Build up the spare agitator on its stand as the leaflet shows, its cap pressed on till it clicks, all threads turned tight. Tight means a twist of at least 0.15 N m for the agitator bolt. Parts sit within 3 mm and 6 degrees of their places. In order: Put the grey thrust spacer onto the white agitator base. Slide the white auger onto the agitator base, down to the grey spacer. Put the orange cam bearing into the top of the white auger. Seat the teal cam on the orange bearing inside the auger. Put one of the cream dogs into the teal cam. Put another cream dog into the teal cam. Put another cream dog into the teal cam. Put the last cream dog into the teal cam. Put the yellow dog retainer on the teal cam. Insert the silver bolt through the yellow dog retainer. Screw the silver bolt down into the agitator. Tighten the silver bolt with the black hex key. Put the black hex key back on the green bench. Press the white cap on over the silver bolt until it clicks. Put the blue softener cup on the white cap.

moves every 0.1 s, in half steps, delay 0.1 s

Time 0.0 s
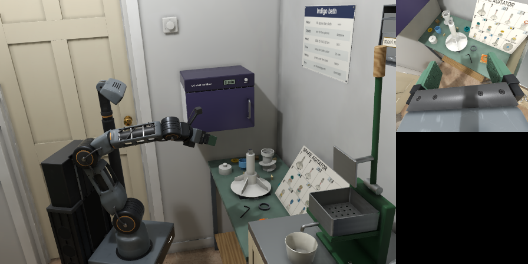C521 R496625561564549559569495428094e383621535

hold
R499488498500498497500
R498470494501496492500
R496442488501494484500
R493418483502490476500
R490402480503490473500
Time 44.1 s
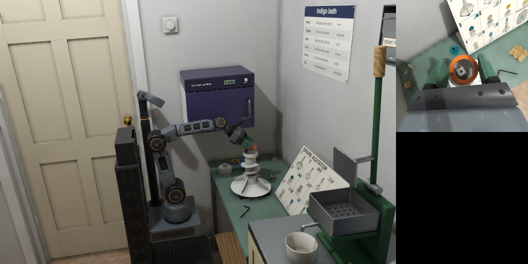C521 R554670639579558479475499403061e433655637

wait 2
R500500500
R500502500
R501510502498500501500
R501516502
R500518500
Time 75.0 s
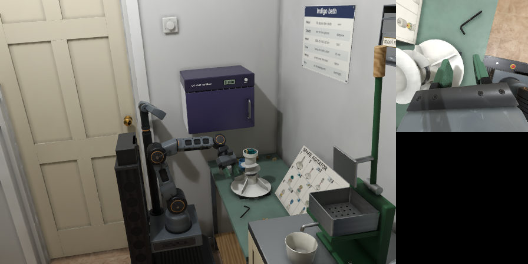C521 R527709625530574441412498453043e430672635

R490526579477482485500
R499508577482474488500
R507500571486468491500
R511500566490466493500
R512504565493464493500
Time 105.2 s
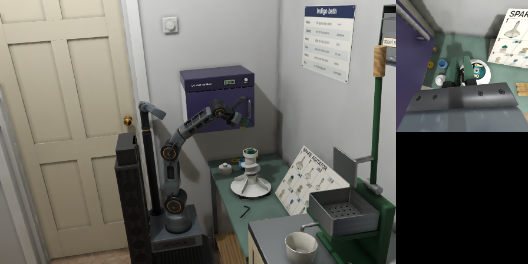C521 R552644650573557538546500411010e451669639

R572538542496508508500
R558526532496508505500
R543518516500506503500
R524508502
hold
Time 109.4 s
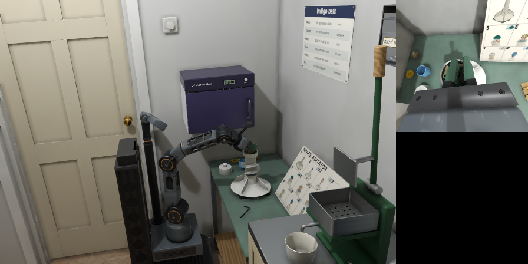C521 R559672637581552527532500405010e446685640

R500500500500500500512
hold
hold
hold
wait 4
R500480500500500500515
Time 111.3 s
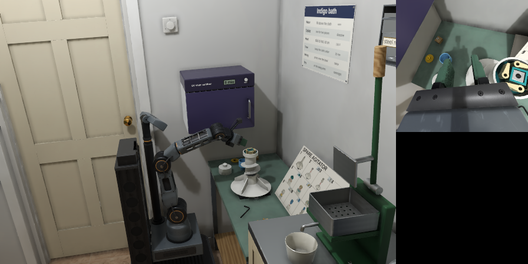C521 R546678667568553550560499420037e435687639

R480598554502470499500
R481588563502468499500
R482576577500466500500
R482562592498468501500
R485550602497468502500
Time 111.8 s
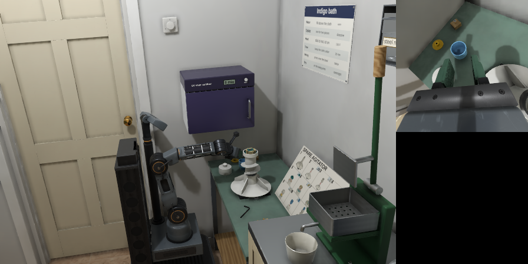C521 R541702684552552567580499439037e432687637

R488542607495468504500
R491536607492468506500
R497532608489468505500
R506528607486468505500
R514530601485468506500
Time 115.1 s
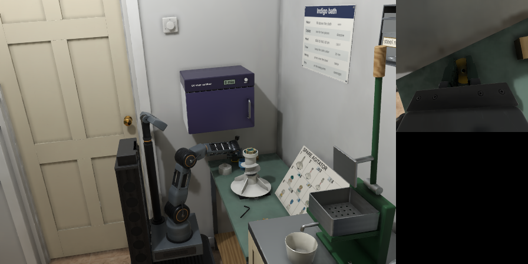C521 R542732735511568572599499486020e467688652

R499480498
R497460492500502500500
R488442467504506499500
R481438440506510498500
R474448416509516499500
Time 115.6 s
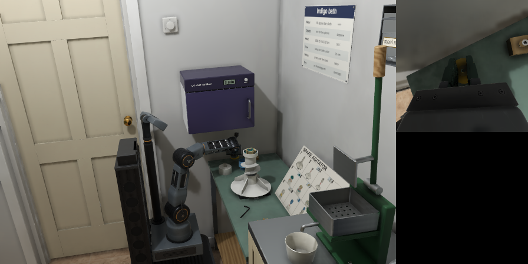C521 R540723730513566574599499483020e464687649

R473464404509518499500
R477468396509518499500
R484468393506518498500
R493466391504520499500
R499464392502520499500
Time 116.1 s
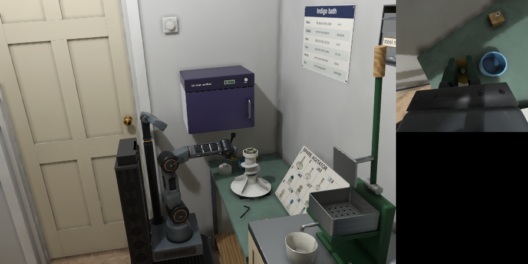C521 R534713704526560575595499467020e444686638

R504460393502520499500
R510454394500520500500
R515440405498522501500
R517426418495522504500
R518412433492522503500
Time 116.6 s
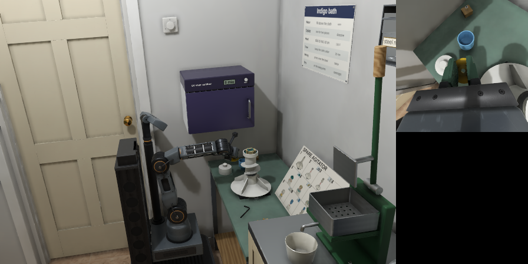C521 R536700677540560569587500450020e434687639

R523404444492520503500
R528400450494520505500
R533404449495520504500
R541416441495520504500
R550434429495518504500
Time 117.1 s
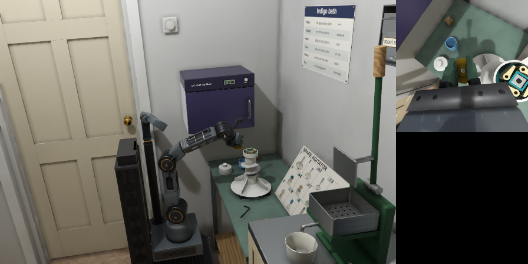C521 R543674663549565558577499436020e444685640

R556462420496516505500
R556484420497514502500
R544506438498510501500
R528516460500506500500
R513514483500504500500
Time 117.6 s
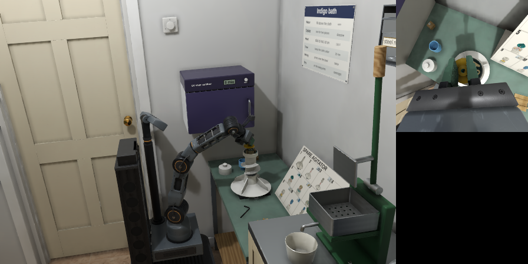C521 R555668645554568550569500427020e464687636

hold
hold
hold
R500506500
R500510500
R502512499
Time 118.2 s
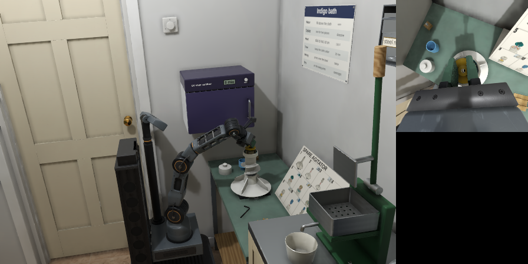C521 R556670644554568549568500426020e464687636

R502508499
R499504498
hold
R500500500
hold
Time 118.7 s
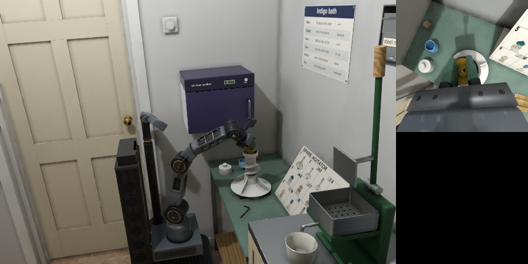C521 R556672643554568549567500426020e463687636

R500500500500500500517
hold
hold
hold
hold
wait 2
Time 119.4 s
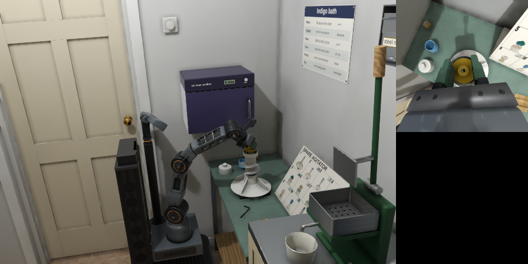C521 R556672643554568549567500426037e463687636

hold
R498482501500500500507
R493464507
R470466527502496499500
R445482547503492498500
R426508561504490495500
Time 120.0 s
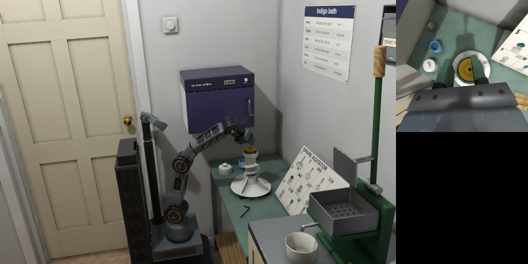C521 R552666647554567551569500427041e464687636

R429536566504490495500
R444562565505488494500
R463580561506486495500
R479590560505486496500
R491594559505486496500
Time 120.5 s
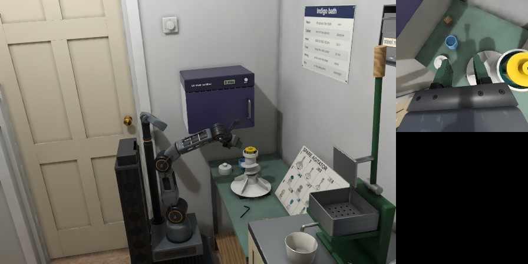C521 R537680664551562559576499435044e438686641

R502594560505486496500
R508590566504484499500
R513580577504484499500
R519566588503484498500
R526550597503482498500
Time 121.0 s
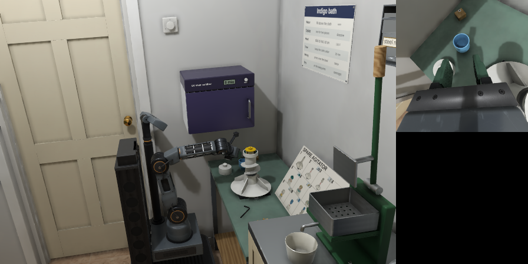C521 R539703682545558568584499445044e433687638

R534536601503482500500
R543526600503480500500
R551520599503480498500
R561516594503478498500
R569512588504478499500
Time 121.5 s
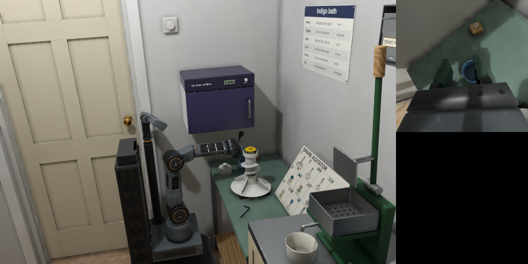C521 R549712708533557575592499461044e451685640

R577508583504478499500
R579506579504478499500
R582508572504478499500
R576512564504480499500
R556518543503484500500
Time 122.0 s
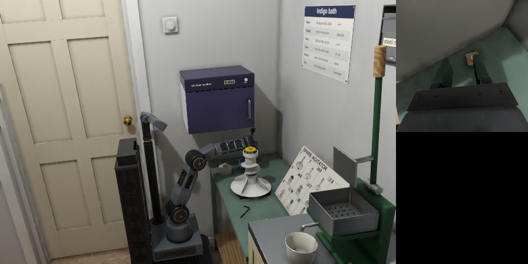C521 R568714729517554582598500480044e480693653

R535522524502490499500
R517514510
hold
hold
hold
R502512506500500500483
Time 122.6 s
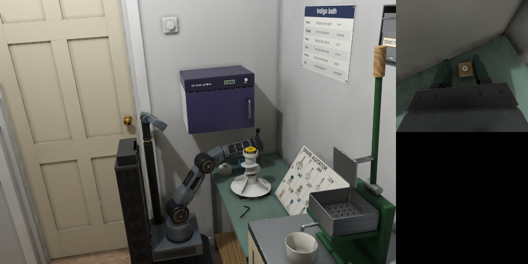C521 R575717734512554584599499486044e492701658

R503526515
R505536516
R503534510
R500530507
R501524504
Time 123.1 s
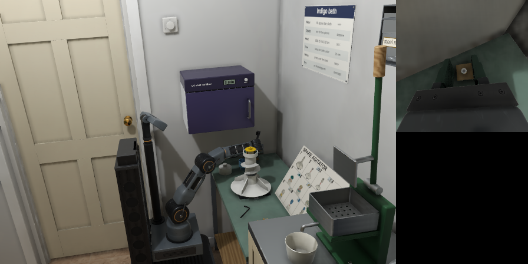C521 R575724737512554583599499486033e493702660

hold
R500504500
hold
hold
R500500500500500500473
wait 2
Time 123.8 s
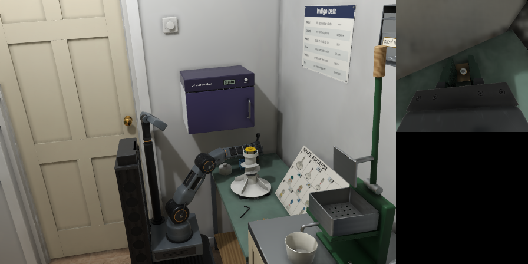C521 R575727737512554583599499486027e493702660

hold
hold
hold
hold
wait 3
R500482500
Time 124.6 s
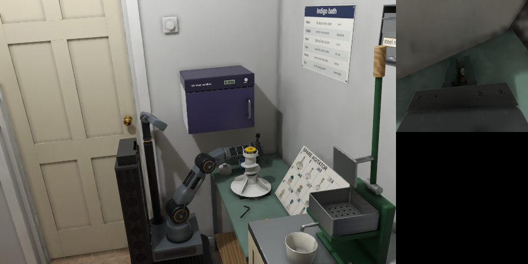C521 R575727737512554583599499486012e493702660

R499464498
R498448497
R491442491502502499500
R468444476503506500500
R442452458504508499500
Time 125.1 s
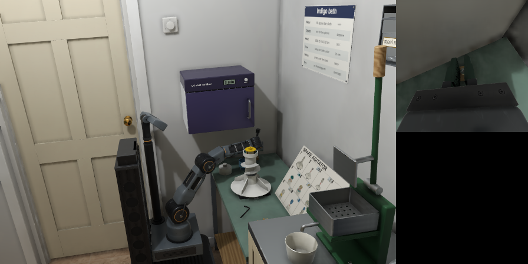C521 R575717736513553584599499486012e493701659

R426466445506510498500
R419482440504510499500
R420488437504510499500
R420486434504510499500
R424486429503510500500
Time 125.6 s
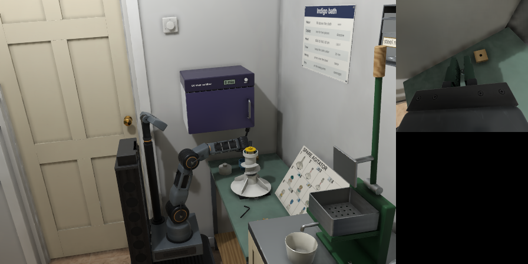C521 R556710722521549585597499476012e468688647

R429486426500510500500
R439486418500510500500
R446484411500510500500
R456484406500508500500
R464482403500506500500
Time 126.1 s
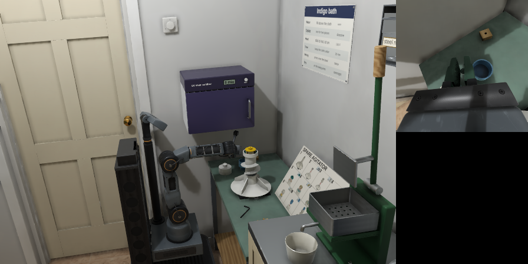C521 R538706702530547583594499467012e443686638

R475478400500504500500
R479472399500504500500
R485470405498504501500
R487470413
R490474435500502500500
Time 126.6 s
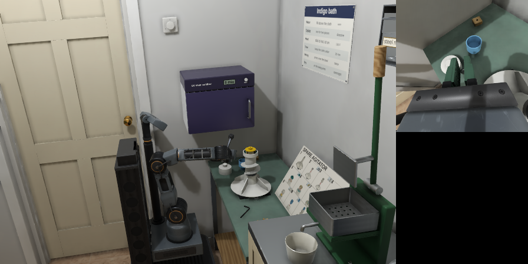C521 R531700676534546582593499462012e431687641

R494482455
R498490477
hold
hold
hold
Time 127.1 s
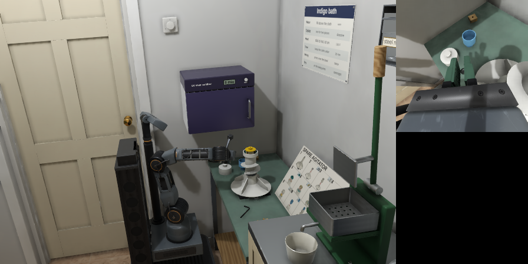C521 R529696666535546582592499462012e431687644

R500496500
R500486500e500486500
R500472500e500472500
R502460499e502460499
R502450499e502458499
R500448500e502456499
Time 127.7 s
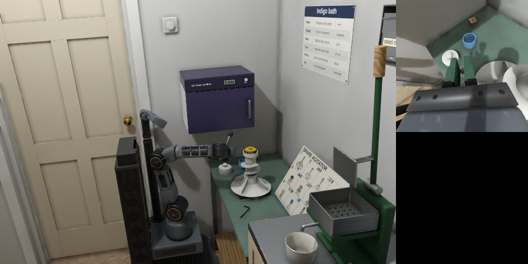C521 R530690666535546582592499462012e432683644

R500452500e500458500
R500460500e500458500
R500458500e500458500
R500458500e500458500
R500460500e500458500
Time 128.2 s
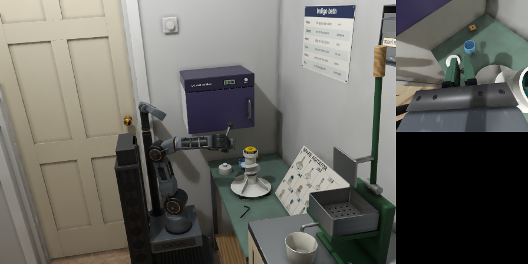C521 R530678666535546582592499462012e432671644

R500460500e500458500
R500458500e500458500
R500458500e500458500
R500464500e498458501
R500474500e497462500
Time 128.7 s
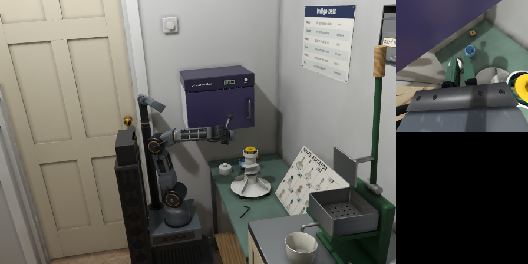C521 R530667666535546582592499462012e432660644

R500488500e498478501
hold
hold
hold
hold
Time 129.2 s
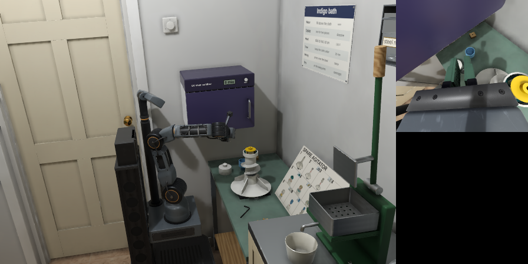C521 R530664666535546582592499462012e432655644

R512494489498500501500
R525488477
R545484460497502502500
R558480451494502502500
R569480442494502502500
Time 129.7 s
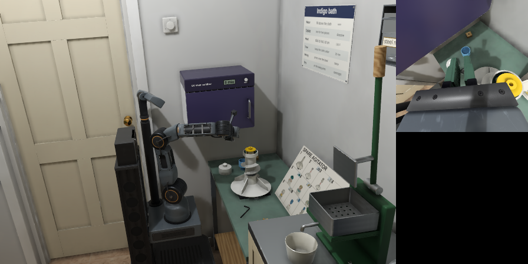C521 R536661660534548581592499461012e438654643

R572484438494502502500
R570492440494502502500
R560502447
R541514465498502501500
R520522483
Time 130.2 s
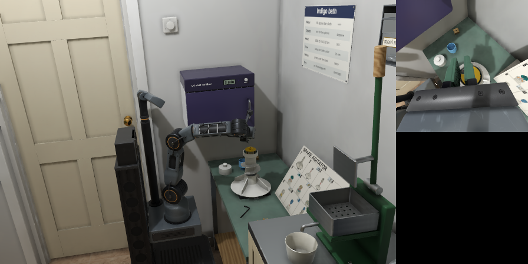C521 R554659645534553578592499460012e459654636

R506516495
hold
hold
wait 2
R498508501
R497514500498500501500
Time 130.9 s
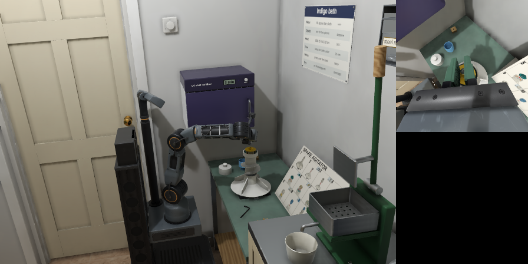C521 R555661644535553577592499460012e461654635

R500514500
R500512500
R500508500
hold
hold
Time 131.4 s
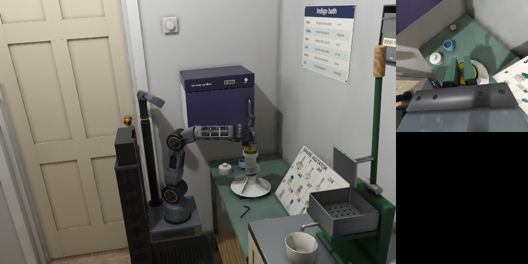C521 R555665644534554577592499460012e461654635

R500506500
R500514500
R500514500
R500508500
R500504500
hold
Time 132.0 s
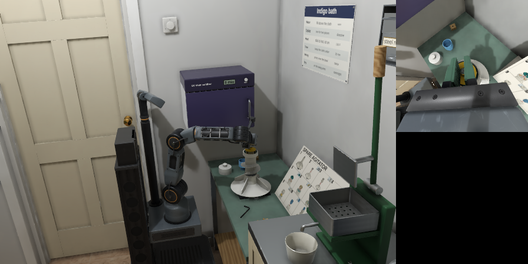C521 R555667644535554577592499460012e460654635

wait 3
R502498499
hold
R501498502
R500498500
R498498501
R499500498
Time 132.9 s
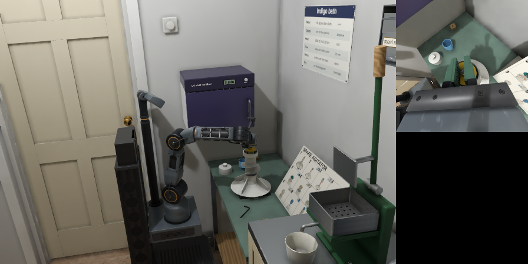C521 R555667644534554577592499460012e460654635

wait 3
R502500499
hold
R500502500
hold
hold
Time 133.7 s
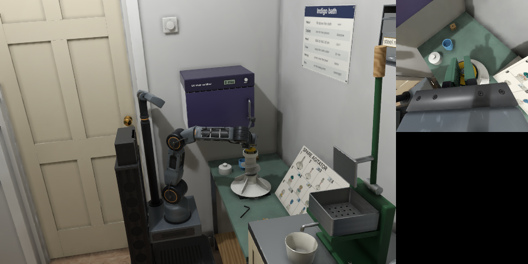C521 R555667644534554577592499460012e460654635

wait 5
R498502501500500500512
hold
hold
R500502500500500500500
hold
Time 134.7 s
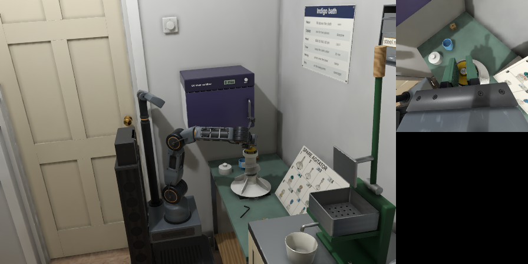C521 R555668644535554577592499460022e460654635

hold
R500498500496500501500
R499496498491500504500
R499498498485500506500
R500500497478500511500
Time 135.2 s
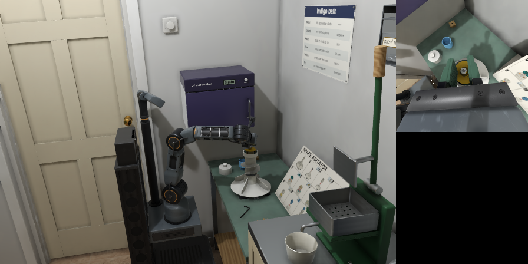C521 R555667644534558574592499460024e460654635

R500502500472502513500
R500504497468502513500
R498504497466500515500
R499504496467500516500
R499504498467500516500
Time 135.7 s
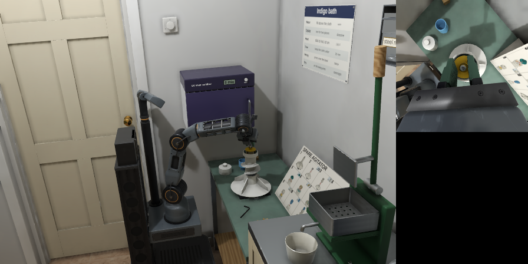C521 R554668643525579556592499460024e464654636

R499504498468500513500
R499506496468500513500
R499506496467500516500
R499506496467500516500
R498504497468500513500
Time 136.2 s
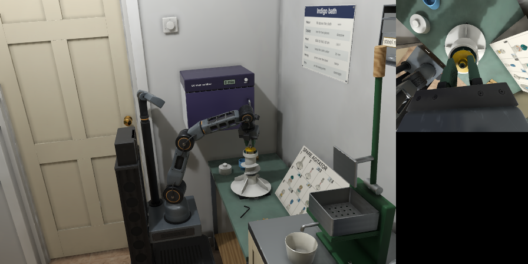C521 R554669642513595529592500460024e470656637

R496506495468500513500
R498506497471500514500
R499506496475500510500
R498506497481500508500
R499506498489500505500
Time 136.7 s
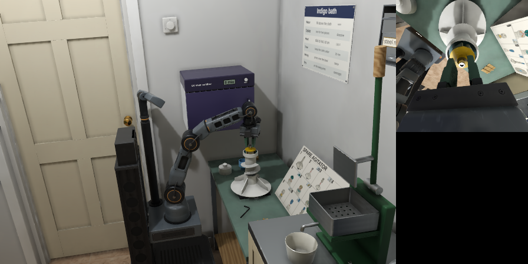C521 R553671641502600504592499461024e476658639

hold
hold
hold
R500500500500456500496
R500500500500414500500
R500500500500394500500
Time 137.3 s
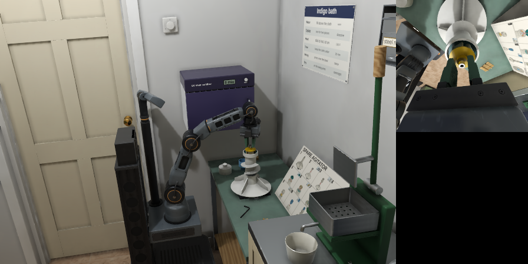C521 R553672641501600501596500471024e477658640

R500500500500392500500
R500500500500392500500
R500500500500392500500
R500500500500392500500
R500500500500392500500
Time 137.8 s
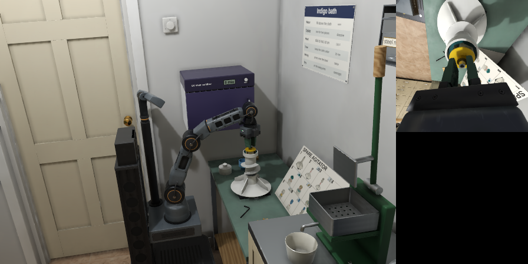C521 R553672641501600501577499563020e477658640

R500500500500392500500
R500500500500392500500
R500500500500392500500
R500500500500394500500
R500500500500392500500
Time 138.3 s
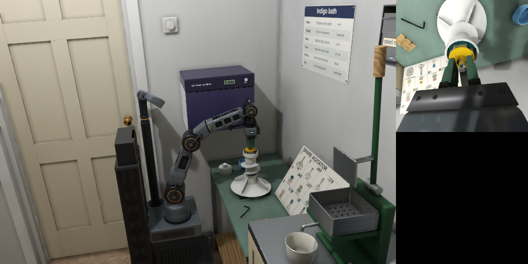C521 R553672641501600501490499599020e477658640

R500500500500392500500
R500500500500392500500
R500500500500392500500
R500500500500392500500
R500498500499392498500
